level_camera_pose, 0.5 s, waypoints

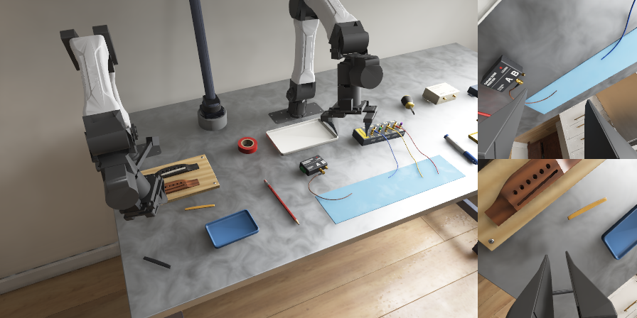R -193 622 522, 28 96 4, 96 -28 -4, 22. L 314 576 726, 12 93 -36, 88 -27 -39, 75. Camera 699, 0 68 73, 100 0 0
R452656381528596504596472496022 L579644431512593464588473461075

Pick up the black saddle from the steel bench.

R452658364527596499576479561022
